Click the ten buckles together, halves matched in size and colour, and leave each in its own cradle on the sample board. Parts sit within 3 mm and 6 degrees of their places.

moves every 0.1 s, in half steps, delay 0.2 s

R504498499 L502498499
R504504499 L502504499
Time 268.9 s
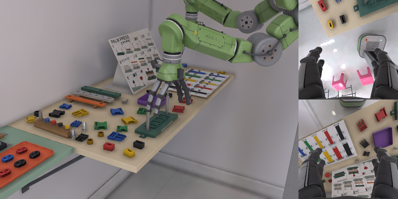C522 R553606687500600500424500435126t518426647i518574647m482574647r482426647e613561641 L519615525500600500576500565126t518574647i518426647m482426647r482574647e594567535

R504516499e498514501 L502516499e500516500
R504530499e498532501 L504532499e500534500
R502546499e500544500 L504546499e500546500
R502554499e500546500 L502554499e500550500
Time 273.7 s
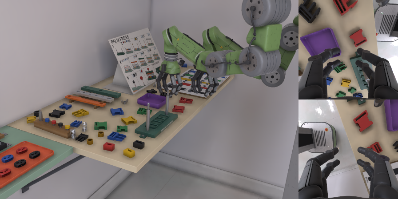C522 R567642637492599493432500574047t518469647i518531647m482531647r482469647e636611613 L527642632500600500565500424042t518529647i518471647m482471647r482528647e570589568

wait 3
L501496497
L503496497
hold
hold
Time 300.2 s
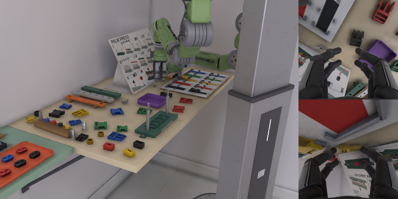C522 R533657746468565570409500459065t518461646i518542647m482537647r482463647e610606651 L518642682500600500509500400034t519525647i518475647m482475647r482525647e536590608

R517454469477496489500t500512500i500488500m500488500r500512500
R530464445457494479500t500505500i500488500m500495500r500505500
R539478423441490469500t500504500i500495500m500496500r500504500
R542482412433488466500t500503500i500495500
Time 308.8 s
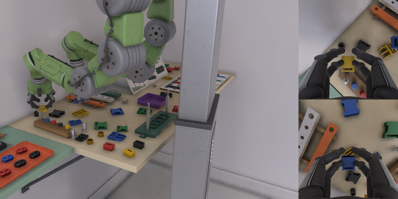C522 R438647613514599505527501404015t518485647i518516647m482517647r482482648e503603585 L400642594490586549598501518015t519516647i518484646m482482647r482518647e463592508

R552482467499458498500m500497499 L581482403r500494498
R526492483499478496500 L558482417501504497500m500506498
Rr500503499e515468495 L538484445m500506498r500493498e540512461
Rm500497499e508472497 L518490473m500507498r500493498e516512484
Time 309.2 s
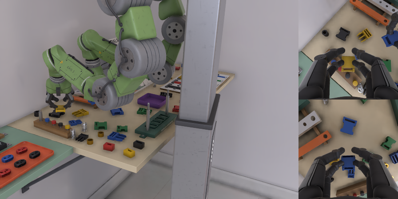C522 R452642604512599510561501420015t518485647i518516647m482517647r482482647e516601582 L419638577491586550599501516015t519516647i518484646m482482647r482518647e480594491

hold
Rr500504499e509474497 Lr500493497
L502500499r500492497
Lm500508497
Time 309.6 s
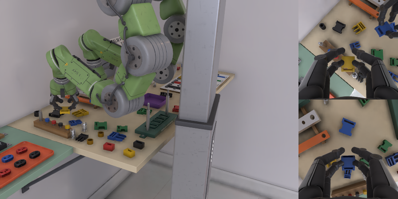C522 R452642604513599510561500421015t518485647i518516647m482517647r482482647e516601582 L422637572492586550599500514015t519516647i518484646m482482647r482518647e482595489

Rr500504498
Rm500496498 Lr500492497
Rr500504498 Lm500509497
Rr500504499 Lr500491497
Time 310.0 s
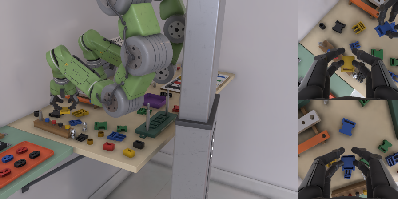C522 R452642604513599510561500421015t518485647i518516647m482517647r482483647e516601582 L422637572493586550599500514015t519516647i518484646m482483647r482517647e482595489

Rr500505499
hold
Rm500496499 Lr500490497 B500496496
Lm500510497 B501489488
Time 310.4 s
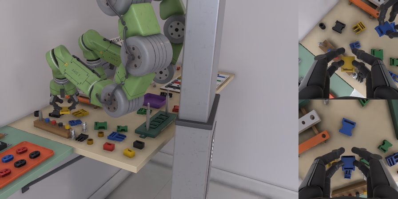C522 R452642604513599510561500421015t518484647i518516647m482517646r482483647e516601582 L422637572493586550599500514015t519516647i518484646m482483647r482517647e482595489

Rr500505498 B501480479
Rm500495499 L504500507498500501500 B501472471
Rr500506498 B501464463
Lm500511496r500489497 B501457456
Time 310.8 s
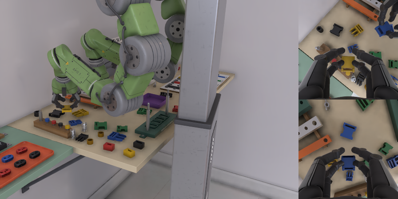C522 R456642611514599510558500419015t518484647i518516647m482517647r482483647e521601589 L425637580495586551599500510015t519516647i518484646m482483647r482517647e482595498

B501451449
Rm500494498 L502498499 B501446444
B501442438
Lm500512496r500488496 B501439435
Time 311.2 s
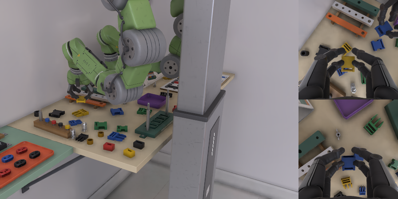C522 R473642637515599507547500411015t518484647i518516647m482517647r482484646e535601606 L438637611502586550600500497015t519516647i518484646m482483647r482517647e483595522

Rm500493498 B500436432
Rr500506499 B500433431
Lr500488495 B500432429
B500433430
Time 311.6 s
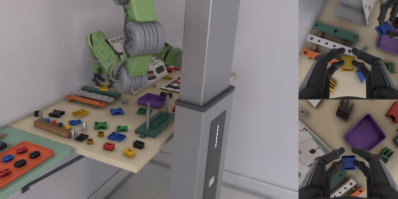C522 R501642668516599504529500404015t518484647i518516647m482517647r482484646e557601627 L462637649511586549598500478015t519516647i518484646m482483647r482517647e490595554

Lr500487495 B500435432
B501438435
Lm500513495 B501442438
Rr500507498 B501447443
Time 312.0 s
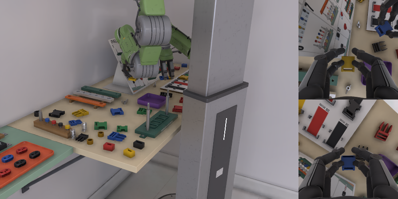C522 R539642695516599501509499400015t518484647i518516647m482516647r482483647e584601642 L496637684520587546591500459015t519516647i518484646m482483647r482517647e503595584

B501452449
Rm500493498r500507497 Lm500514495r500487495 B501458456
B501465463
R498498494502500499500 Lr500486495 B501472471
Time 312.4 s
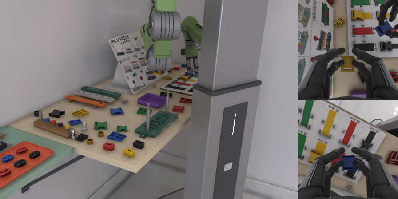C522 R571642710516599498493499400015t518484647i518516647m482516647r482483647e605601651 L527637706527587542583500445015t519516647i518484646m482483647r482517647e517595605

B501480479
B501488488
R495496498m500492497
Lm500515495
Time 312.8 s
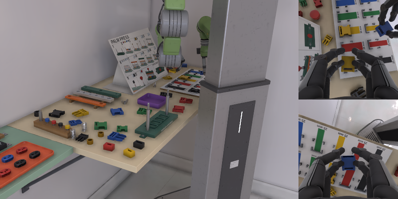C522 R588642715516599498485500401015t518484647i518516647m482517647r482484647e616601653 L543637715531587540579500438015t519516647i518484646m482483647r482517647e524595614

R497498497
Lr500485495
hold
hold
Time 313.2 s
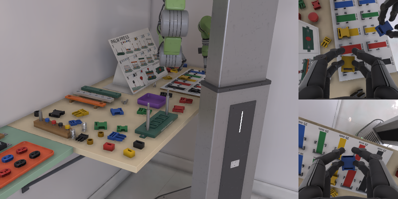C522 R587642715516599498485500401015t518484647i518516647m482516647r482483647e616601653 L543637715531586540579500438015t519516647i518484646m482483647r482517647e524595614

R502504518500502500500 L518504502500514500500r500485494
R499508540500504500500r500508497 L534510505500530500500m500516494
R494512568500506500500 L555518513500550500500
R496516588500508500500 L574524519500568500500
